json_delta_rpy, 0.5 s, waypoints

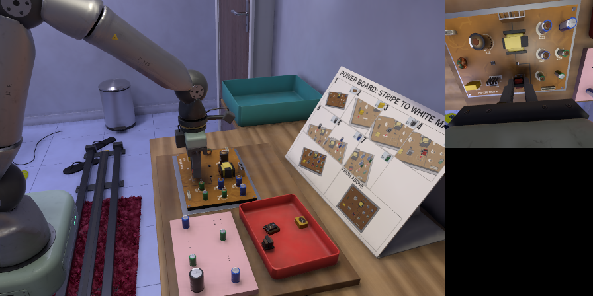R 469 82 58, 0 0 -100, 0 -100 0, 20. Base. Camera 381 -693 561, 17 85 -49, 98 -21 -1

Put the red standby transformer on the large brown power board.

{"arm": {"position": {"x": 0.1, "y": 1.0, "z": -3.6}, "grip": 0.17}, "base": {"forward": 0.0, "left": 0.1, "turn_left": 0.0}}
